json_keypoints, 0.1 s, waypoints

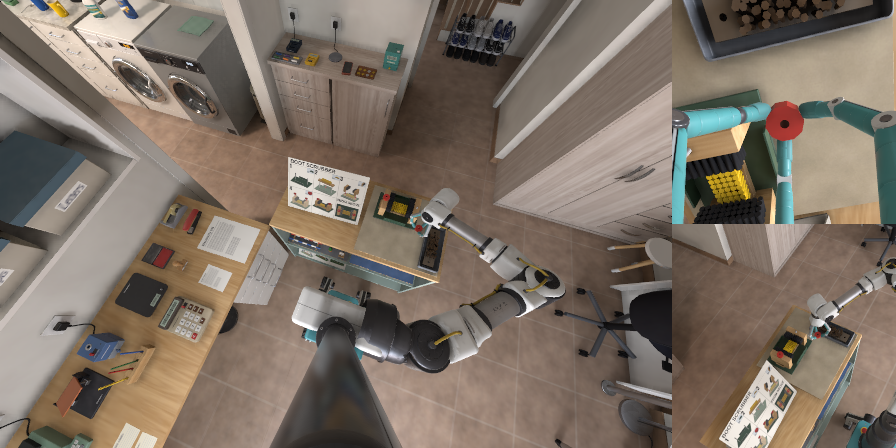R 525 -242 142, 0 -1 -100, -74 68 0, 29, tips 0 -20 198, 18 11 199, -17 11 199. Base. Camera 29 9 1185, 34 13 -93, 34 -94 -1
{"arm": {"points": [525.2, -241.6, 261.8, 542.7, -258.9, 141.9, 506.8, -225.8, 141.8], "thumb": [0.0, -20.4, 197.9], "index": [18.4, 11.3, 198.8], "middle": [-17.4, 10.6, 198.7]}, "base": [0.0, 0.0, 0.000]}

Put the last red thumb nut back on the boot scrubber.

{"arm": {"points": [552.7, -235.7, 269.1, 568.3, -243.6, 149.2, 536.4, -229.7, 149.1], "thumb": [0.0, -1.4, 191.7], "index": [-7.5, -4.8, 187.8], "middle": [8.5, -5.4, 187.7]}, "base": [0.0, 0.3, 0.000]}
